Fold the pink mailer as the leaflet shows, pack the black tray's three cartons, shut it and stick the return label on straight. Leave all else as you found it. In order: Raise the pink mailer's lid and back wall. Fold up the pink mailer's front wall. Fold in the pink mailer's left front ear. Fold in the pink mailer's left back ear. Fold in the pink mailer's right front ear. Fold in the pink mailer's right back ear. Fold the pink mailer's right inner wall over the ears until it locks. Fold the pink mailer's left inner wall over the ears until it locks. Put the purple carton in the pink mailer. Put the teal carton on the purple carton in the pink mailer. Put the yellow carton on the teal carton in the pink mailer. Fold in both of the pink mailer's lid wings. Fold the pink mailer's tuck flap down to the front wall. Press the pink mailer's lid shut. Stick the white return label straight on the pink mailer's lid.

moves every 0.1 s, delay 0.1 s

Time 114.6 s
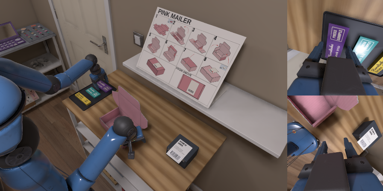C544 R492702381518593531594475521056e429682312 L427735518510599508434513426076e385661443

L500506500495500506500
hold
hold
hold
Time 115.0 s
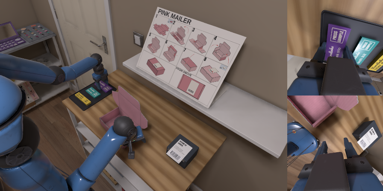C544 R492702381518593531594474521056e430682312 L427736518504600504433506426058e388656448

L499498500502500498500
L499493500505500494500
L498486498508500490500
L495481495512500487500
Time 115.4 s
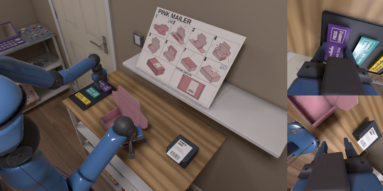C544 R492702381518593531594475521056e430682312 L427733518513599511434517427058e383664441

L494481494512500487500
L495485495509500489500
L496491497505500493500
hold
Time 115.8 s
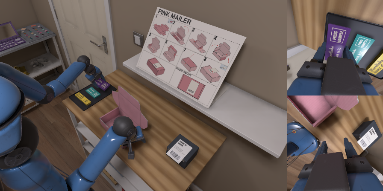C544 R491702381518593531594474521056e430682312 L424727515528593524439537430058e374672428

hold
hold
hold
L494495494501500499500
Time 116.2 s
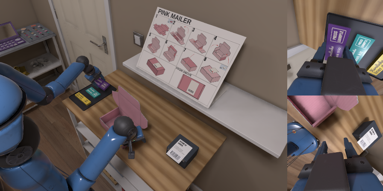C544 R492702381518593531594475521056e430682312 L424727515528593524439537430058e374673428

L487491486502500499500
L478486474499500501500
L473482463496501505500
L481482453493502509500
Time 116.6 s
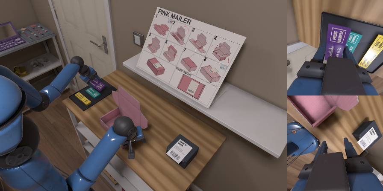C544 R492702381518593531594475521056e430682312 L415721505526594523437535430058e369677418

L493484446491502510500
L509488443493503509500
L521492442495505507500
L527494442496505505500
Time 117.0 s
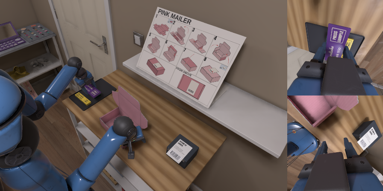C544 R492702381518593531594475521056e430682312 L418716480515598513430520431058e368680408

L529495443497505504500
L533497445497504503500
L538498448498503502500
L543500451498502501500
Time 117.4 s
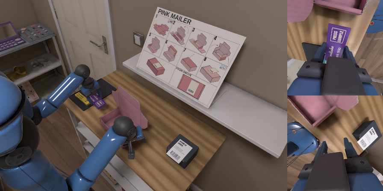C544 R492702381518593531594474521056e430682312 L432714456510599510426514435058e368681401

L547502454498501501500
L548504456497500502500
L548504457497500502500
L545507459497500502500
